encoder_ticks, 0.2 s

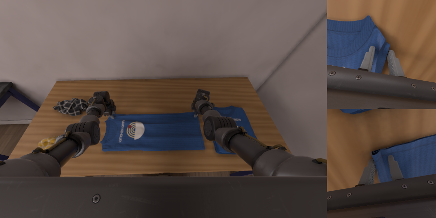R joints 40 -6 5 32 23 -71 67, 615 -237 828, -1 0 -100, -100 -2 1, 30. L joints 37 8 8 36 -6 -74 86, 604 371 828, 0 0 -100, 100 2 0, 30. Torso joints 945. Base. Head 0 56. Camera 121 0 1629, 56 0 -83, 0 -100 0
2508,1981,2103,2407,2310,1244,2813,30,2470,2143,2140,2462,1975,1203,3026,30,945,0,0,2048,2047,2687

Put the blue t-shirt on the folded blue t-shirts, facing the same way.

2496,1980,2080,2476,2347,1186,2789,35,2457,2139,2148,2534,1970,1144,3029,35,945,0,0,2048,2047,2687
